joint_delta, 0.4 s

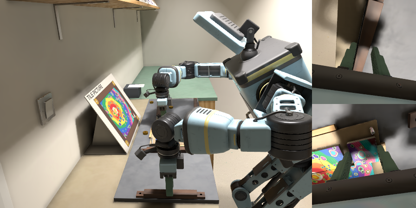R joints 116 25 -86 96 89 -94 71, 509 -91 46, -3 -1 -100, -1 -100 1, 54. L joints 142 77 -116 104 -86 85 26, 455 464 46, 0 0 -100, 1 -100 0, 32. Torso joints 375. Base. Camera 410 1130 558, 11 -94 -33, -99 -9 -5

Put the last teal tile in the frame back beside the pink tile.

R498501499501498502500490 L490500498501495488501500 B500500500
